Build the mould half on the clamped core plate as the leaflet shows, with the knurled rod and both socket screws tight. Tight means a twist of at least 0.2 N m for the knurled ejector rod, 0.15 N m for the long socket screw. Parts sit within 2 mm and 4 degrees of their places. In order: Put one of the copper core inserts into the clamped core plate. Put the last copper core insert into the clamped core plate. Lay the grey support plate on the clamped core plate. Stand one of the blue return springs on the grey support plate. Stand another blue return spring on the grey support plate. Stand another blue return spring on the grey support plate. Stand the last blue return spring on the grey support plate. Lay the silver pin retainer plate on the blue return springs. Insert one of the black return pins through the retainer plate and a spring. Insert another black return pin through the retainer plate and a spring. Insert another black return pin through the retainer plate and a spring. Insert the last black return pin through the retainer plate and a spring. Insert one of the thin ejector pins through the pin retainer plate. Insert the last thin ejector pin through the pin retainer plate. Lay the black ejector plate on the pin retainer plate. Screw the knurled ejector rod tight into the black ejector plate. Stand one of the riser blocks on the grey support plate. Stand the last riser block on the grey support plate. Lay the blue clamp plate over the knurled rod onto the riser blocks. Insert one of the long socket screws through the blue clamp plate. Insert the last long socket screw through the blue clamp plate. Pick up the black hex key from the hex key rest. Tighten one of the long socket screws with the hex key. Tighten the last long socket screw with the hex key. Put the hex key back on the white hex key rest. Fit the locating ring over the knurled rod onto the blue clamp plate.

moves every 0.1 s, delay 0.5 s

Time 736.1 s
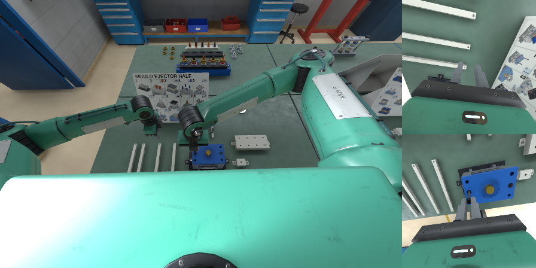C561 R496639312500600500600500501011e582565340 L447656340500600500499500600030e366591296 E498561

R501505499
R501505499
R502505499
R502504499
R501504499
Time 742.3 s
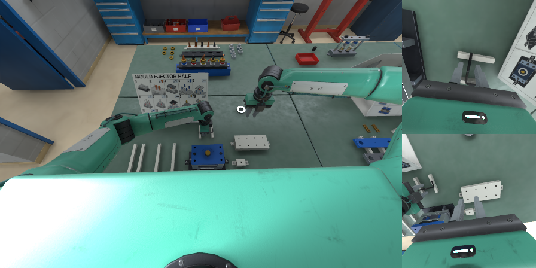C561 R566637355500600500600500501025e640553307 L508684357500600500499500600030e423612320 E498561

L499499499501500500470
hold
hold
hold
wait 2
R492499498500500503500 L500493499e500495504
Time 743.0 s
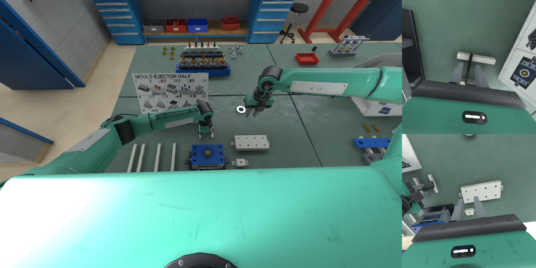C561 R566637356500600500600500501025e640553307 L508685357500600501499499600017e423612319 E498561

R481499498500500508500 L499482499500500499500e496491505
R465499497500500516500 L500470497500500491500e482493500
R448498495499500524500 L501460493499500479500e462498490
R439498493499500528500 L500455490500500471500e451503481
R435497494500500530500 L500453489500501466500e449507473
R440496495500500529500 L501456490500501466500e456509470
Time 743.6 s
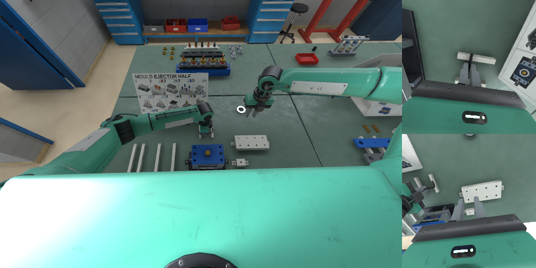C561 R565637355498600500600502501025e640553307 L508684357500600501499499600006e423612320 E498561

R450496496500500525500 L502462492500501470500e466509472
R463497497500501520500 L502471494500500477500e477507479
R475498497500501514500 L501480496500500485500e486505485
R484498497500500508500 L500487497500500491500
R492498498501500504500 L500493498500500495500
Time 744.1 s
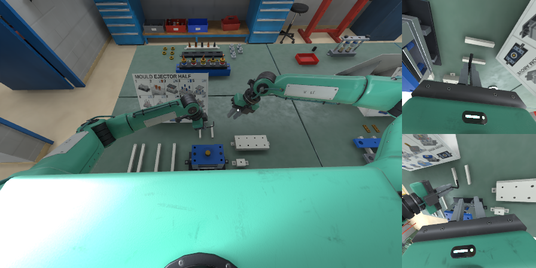C561 R535636354452587499587548501025e639565309 L508660354544590501499499600006e399612310 E498561

R496499499 L500497498
hold
hold
hold
hold
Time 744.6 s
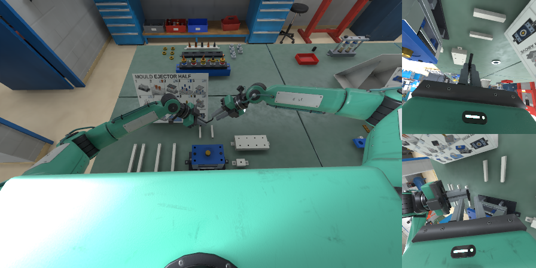C561 R520636353431572499572569500025e637572309 L509649352569572501499499600006e391614303 E498561

R500499498
R501499498 L500499499
hold
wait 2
R493506496499500500500
R487513494498501501500
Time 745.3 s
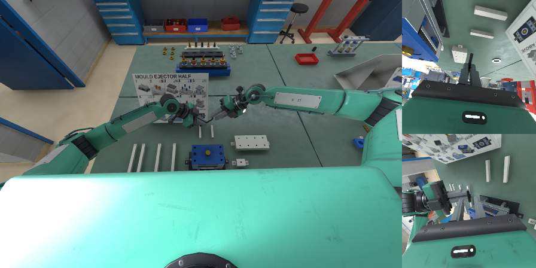C561 R519636353429571500571571501025e637572309 L509648352571571501499500600006e391615302 E498561

R484515495
R485513497500500500500e487506511
R491508498
R496503499
R499500499
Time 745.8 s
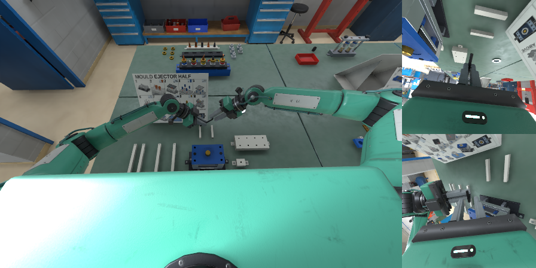C561 R517638352429571499571571500025e636573310 L509648352571571501499500600006e391615302 E498561

hold
hold
R499499499500500500476
hold
R500499499
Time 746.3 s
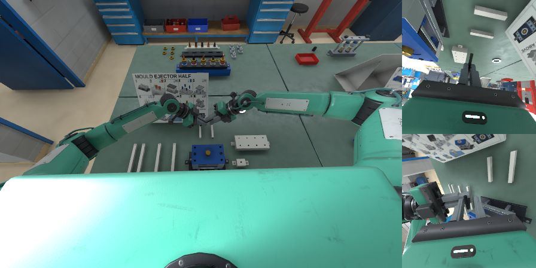C561 R512643351429570499570571499025e632576313 L509648352571571501499500600006e391615302 E498561

hold
hold
hold
L500499499501500500524
hold
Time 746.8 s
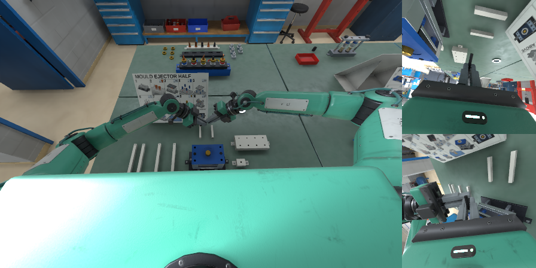C561 R512643351429570499570571499006e631576313 L509648352571571501499500600006e391615302 E498561

hold
L499499498
L494495498
L486487498
R504494499 L470482499500500506500
R513485499 L452483500499500515500
R512477490505494495500 L438487501499500524500
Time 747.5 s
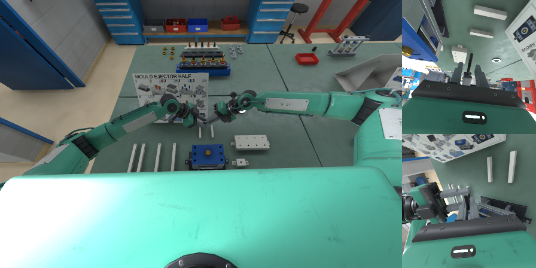C561 R512643351429570499570571499006e632576313 L509648352571571502499499600030e391615302 E498561

R500471474514483487500 L431492501499500530500e478460510
R487473461521473479500 L427494502499500533500e482460511
R476481454522466475500 L427495503499500533500e487466509
R471490452520462474500 L438495502499500528500e491475506
R470498451517459474500 L455495501500500520500e496483505
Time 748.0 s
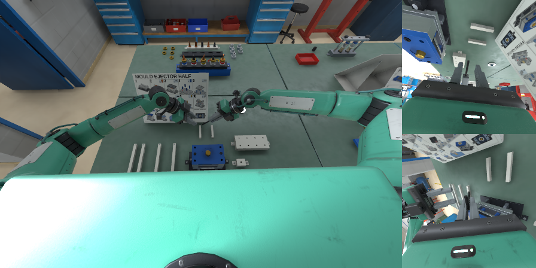C561 R516639351430571499571570500006e634574311 L493641352559581502499499600030e383608302 E498561

R473505454513461475500 L474497500500500513500e498490504
R478510460508466478500 L487498499500500507500
R484510469504474484500 L496498499
R489508478502482489500
R495505487501489493500 L502499499
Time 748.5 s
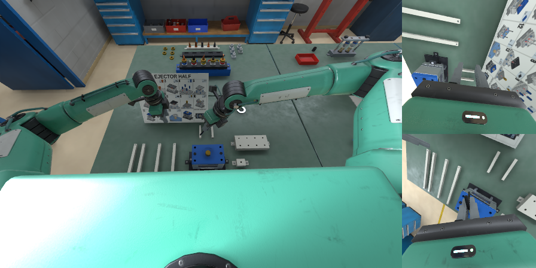C561 R506629329465594498572528563006e620557326 L458638354509600501499499600030e373589305 E498561

R499503493500495497500
R500501497
hold
hold
hold
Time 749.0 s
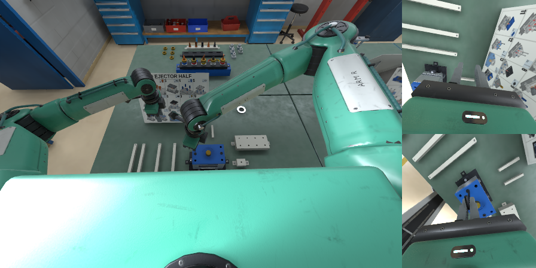C561 R497634313498600500535501593006e582549341 L453637354501600501499499600030e373586306 E498561

hold
hold
R502499499 L502499499
hold
L502499499
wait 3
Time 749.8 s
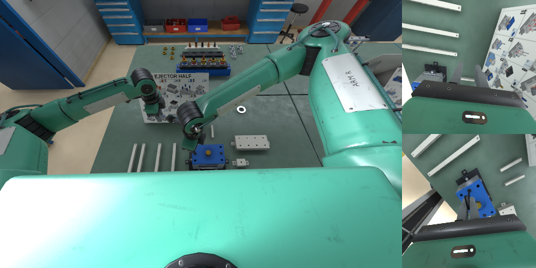C561 R496634312500600500533500594006e579549342 L453638354501600501499499600030e373586306 E498561

R501502499500504499500
R501504499500508498500
R500505499500509498500
R500504499501507499500
R501504499501504499500
R501504498500503500500
